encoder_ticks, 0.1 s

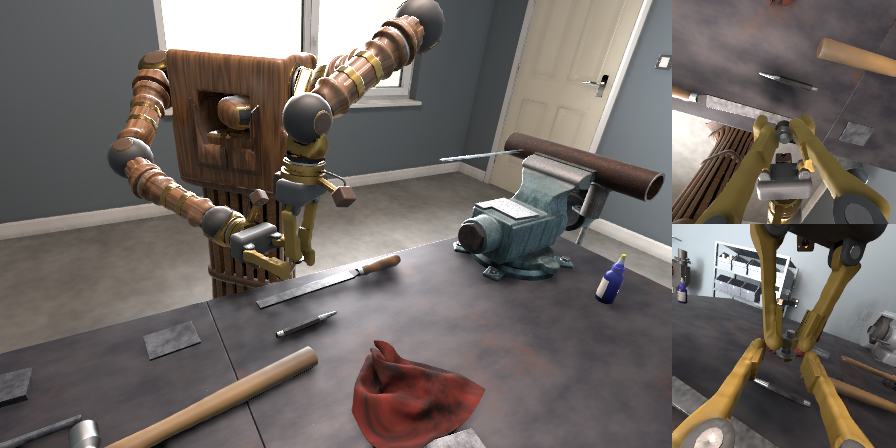R joints 62 -12 86 61 105 -16 -41, 485 325 99, 40 92 2, 92 -40 2, 45. L joints 137 43 27 100 -60 -57 -68, 485 330 130, 6 -2 -100, 99 -15 7, 16. Torso joints 346. Camera 1008 524 457, -87 -22 -45, -27 96 6
2759,1912,3024,2747,3244,1861,1578,45,3603,2541,2355,3188,1361,1397,1276,16,346

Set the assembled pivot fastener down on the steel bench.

2758,1915,3023,2752,3253,1860,1569,45,3604,2540,2356,3188,1360,1397,1276,10,346
